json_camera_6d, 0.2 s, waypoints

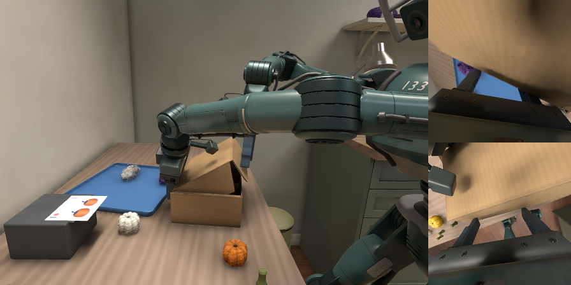R 83 41 641, -12 98 13, 21 -10 97, 91. L -101 108 681, -9 74 67, -15 65 -74, 76. Base. Camera 337, 2 -97 -26
{"right": {"position": [0.083, 0.041, 0.641], "rotation": [-0.970, -0.148, 0.194, 0.210, -0.101, 0.972], "gripper": 0.091}, "left": {"position": [-0.101, 0.108, 0.681], "rotation": [0.984, 0.170, -0.050, -0.151, 0.653, -0.742], "gripper": 0.076}, "base": [0.000, 0.000, 0.000]}

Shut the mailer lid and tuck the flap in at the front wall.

{"right": {"position": [0.075, 0.029, 0.639], "rotation": [-0.901, -0.416, -0.122, 0.079, -0.435, 0.897], "gripper": 0.091}, "left": {"position": [-0.101, 0.109, 0.680], "rotation": [0.984, 0.168, -0.052, -0.151, 0.654, -0.741], "gripper": 0.076}, "base": [0.000, 0.000, 0.000]}
